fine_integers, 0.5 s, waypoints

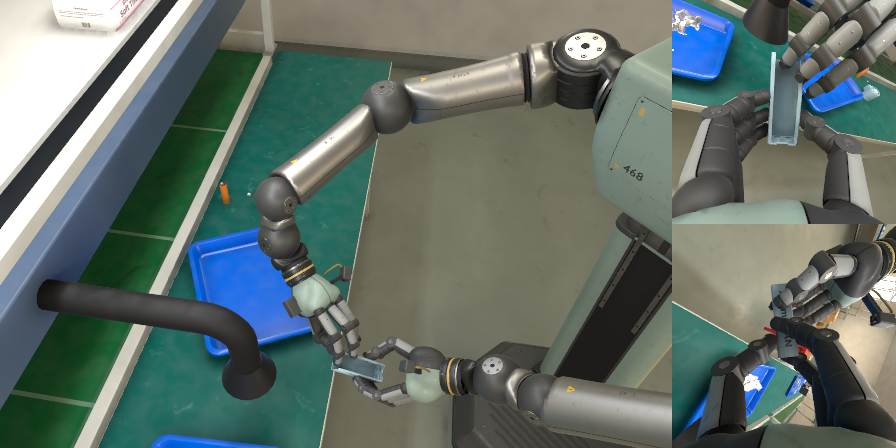R 620 -190 192, -3 82 -57, -24 55 80, 19, tips 0 -16 144, 23 -5 143, 0 20 147, -23 0 145. L 594 -147 162, 49 -74 -46, -68 -65 33, 27, tips 0 23 145, 23 -22 147, 0 -22 147, -23 -21 147. Camera 940 223 1081, -40 -55 -73, -81 58 1
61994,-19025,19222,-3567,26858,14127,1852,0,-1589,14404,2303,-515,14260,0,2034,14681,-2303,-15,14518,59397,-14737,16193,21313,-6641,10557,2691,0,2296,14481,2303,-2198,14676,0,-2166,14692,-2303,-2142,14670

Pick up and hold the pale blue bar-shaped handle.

61990,-19023,19218,-3575,26842,14140,11842,0,-7405,14580,2303,6708,14909,0,6543,14903,-2303,10201,12977,59394,-14744,16196,21302,-6632,10547,1213,0,-1955,11818,2303,593,13572,0,628,13494,-2303,571,13594
